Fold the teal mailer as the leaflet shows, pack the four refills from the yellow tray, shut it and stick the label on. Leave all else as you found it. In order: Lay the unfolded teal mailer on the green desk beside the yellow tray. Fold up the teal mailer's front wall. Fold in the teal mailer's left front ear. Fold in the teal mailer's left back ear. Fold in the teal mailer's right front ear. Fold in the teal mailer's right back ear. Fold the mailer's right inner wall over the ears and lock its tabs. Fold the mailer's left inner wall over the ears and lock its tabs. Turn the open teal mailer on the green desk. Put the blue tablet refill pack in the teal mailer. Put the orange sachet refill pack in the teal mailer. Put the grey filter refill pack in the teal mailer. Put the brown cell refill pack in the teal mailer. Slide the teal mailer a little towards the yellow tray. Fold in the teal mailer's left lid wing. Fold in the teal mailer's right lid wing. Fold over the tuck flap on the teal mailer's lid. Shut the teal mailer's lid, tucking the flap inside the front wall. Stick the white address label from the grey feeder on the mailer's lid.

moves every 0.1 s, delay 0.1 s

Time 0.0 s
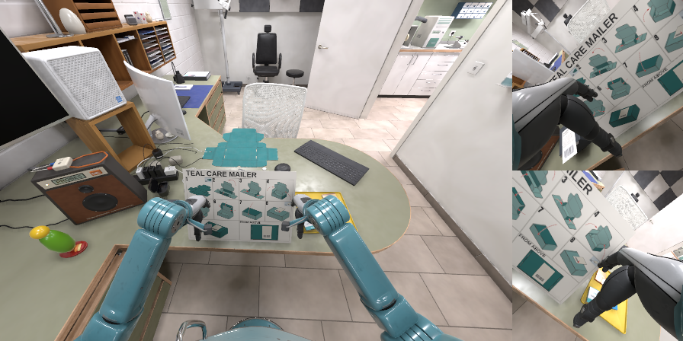C544 R534627326500600500501500600096t515488623i521606624m504606625e573608248 L455624322500600500499500400096t515512623i521394624m504394625e426610241

hold
B499497500
B496489500
B492479500
B488468500
B485459500
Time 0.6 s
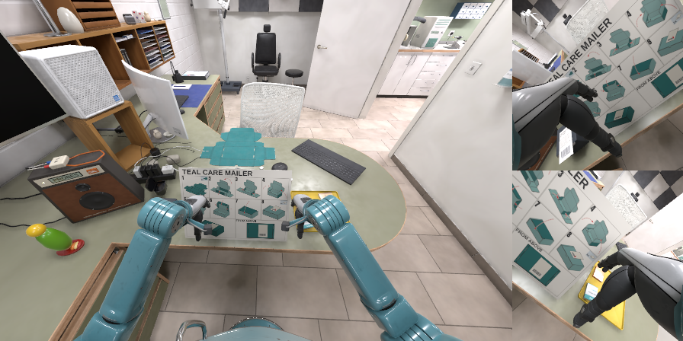C544 R534627326500600500501500600096t515488623i521606624m504606625e574608248 L455624322500600500499500400096t515512623i521394624m504394625e426610241

B482451501
B480445501
B478441500
B477439500
B477439500
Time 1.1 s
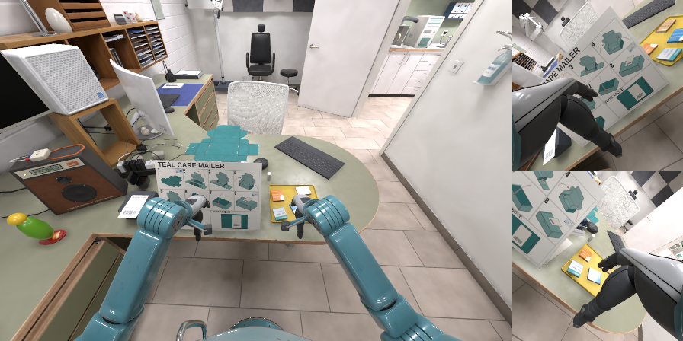C544 R534627326500600500501500600096t515488623i521606624m504606625e573608248 L455624322500600500499500400096t515512623i521394624m504394625e426610241

B478440501
B479444501
B481449500
B484456500
B487464500
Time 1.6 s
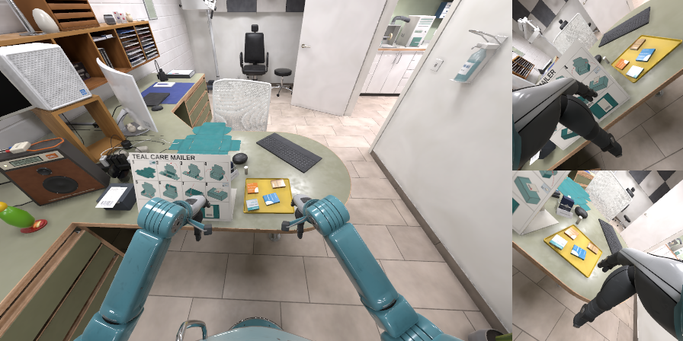C544 R534627326500600500501500600096t515488623i521606624m504606625e573608248 L455624322500600500499500400096t515512623i521394624m504394625e425610241

B490474500
B494484500
B498493500
B501496501
B502493502
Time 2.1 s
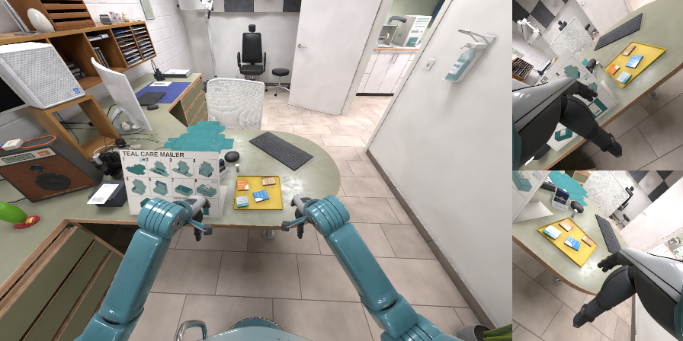C544 R534627326500600500501500600096t515488623i521606624m504606625e574608248 L455624322500600500499500400096t515512623i521394624m504394625e426610241

B504487502
B505480503
B507475504
B509470505
B510465505
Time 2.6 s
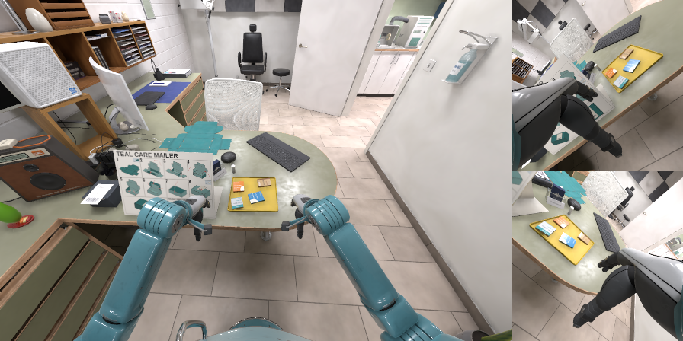C544 R534627326500600500501500600096t515488623i521606624m504606625e574608248 L455624322500600500499500400096t515512623i521394624m504394625e426610241

B511460506
B512456507
B514452508
B515448508
B516445509
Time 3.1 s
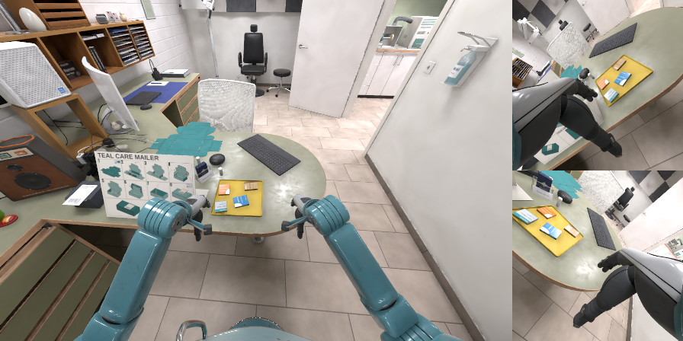C544 R534627326500600500501500600096t515488623i521606624m504606625e574608248 L455624322500600500499500400096t515512623i521394624m504394625e426610241

B517442509
B518439510
B519436510
B520434511
B520432511
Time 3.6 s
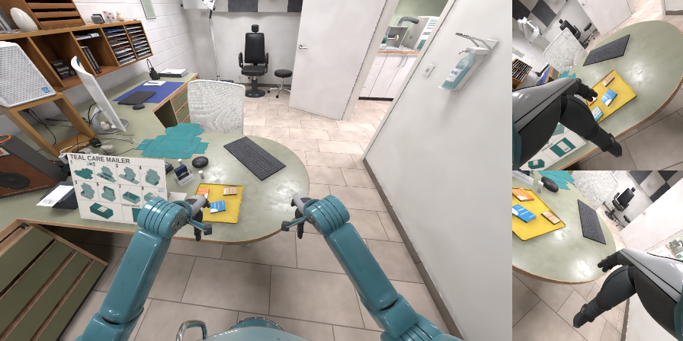C544 R534627326500600500501500600096t515488623i521606624m504606625e573608248 L455624322500600500499500400096t515512623i521394624m504394625e426610241

B520431511
B520430511
B521429511
B521429512
B521430512
